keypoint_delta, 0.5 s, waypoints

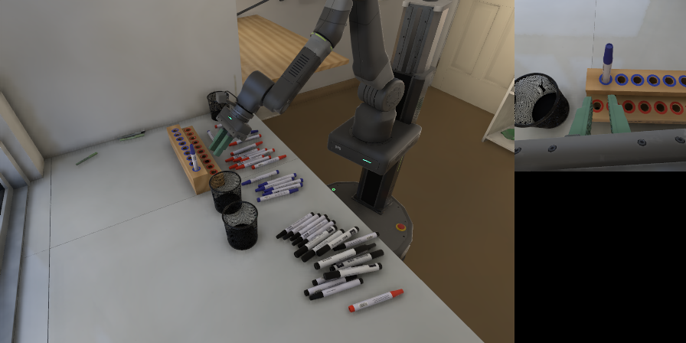R -150 556 754, -62 71 -33, -53 -7 85, 20. Base. Camera 1503, -3 65 76, 100 4 0

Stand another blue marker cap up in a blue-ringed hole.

R511483455597565566596562584 B500500500
